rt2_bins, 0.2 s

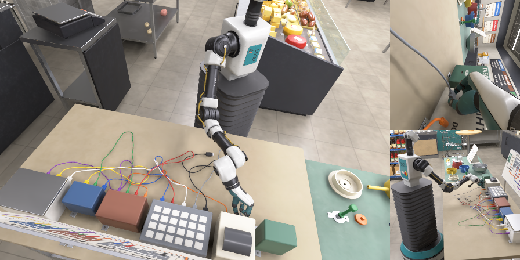R 657 -417 51, 55 -45 -71, 64 77 1, 0, tips 19 39 124, 15 64 126, 6 45 63, -10 43 56, -22 42 51. Base. Camera 796 -763 910, -55 36 -75, 47 88 7

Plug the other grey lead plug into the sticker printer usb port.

0 130 126 128 128 128 128 255 127 127 128 128 128 128 128 128 128 128 128 128 128 128 128 128 128 128
